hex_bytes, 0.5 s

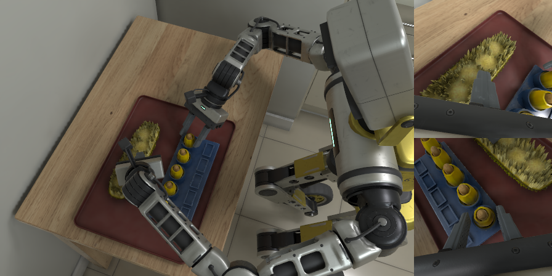R -32 913 507, -45 77 -45, -71 0 70, 44. L -166 902 438, -16 69 71, 98 1 21, 0. Base. Camera 1725, 1 88 48, 100 -2 0

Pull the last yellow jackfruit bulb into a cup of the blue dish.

9F398458B70581E90E9908768495CA7D1824821CDC800800800
